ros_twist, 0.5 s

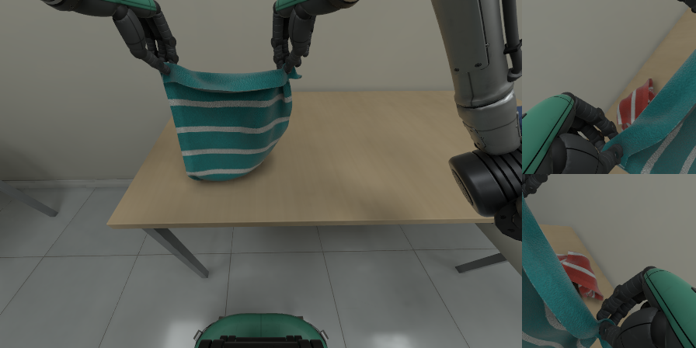R 552 -48 1084, 29 2 -96, 85 46 26, 0, tips 14 45 122, 22 58 126, 4 60 127, -13 51 122, -27 53 109. L 546 179 1085, 29 1 -96, -90 34 -27, 0, tips 21 -45 121, 23 -61 126, 3 -56 125, -12 -53 122, -28 -55 109. Base. Head 0 35. Camera 189 0 1196, 66 0 -75, 0 -100 0

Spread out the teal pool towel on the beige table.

right_twist: {linear: {x: 0.054, y: -0.033, z: 0.154}, angular: {x: 0.01, y: -0.29, z: -0.03}}
right_gripper: {position: 0.000}
right_thumb: {thumb_x: -0.002, thumb_y: 0.003, thumb_z: 0.000}
right_index: {index_x: 0.000, index_y: 0.000, index_z: 0.000}
right_middle: {middle_x: 0.000, middle_y: 0.000, middle_z: 0.000}
right_ring: {ring_x: 0.000, ring_y: 0.000, ring_z: 0.000}
right_little: {little_x: 0.000, little_y: 0.000, little_z: 0.000}
left_twist: {linear: {x: 0.060, y: -0.032, z: 0.155}, angular: {x: 0.02, y: -0.28, z: -0.02}}
left_gripper: {position: 0.000}
left_thumb: {thumb_x: 0.000, thumb_y: 0.000, thumb_z: 0.000}
left_index: {index_x: 0.000, index_y: 0.000, index_z: 0.000}
left_middle: {middle_x: 0.000, middle_y: 0.000, middle_z: 0.000}
left_ring: {ring_x: 0.000, ring_y: 0.002, ring_z: 0.000}
left_little: {little_x: 0.000, little_y: 0.000, little_z: 0.000}
cmd_vel: {linear: {x: 0.000, y: 0.000}, angular: {z: 0.000}}
head: {pan: 0.00, tilt: 0.00}
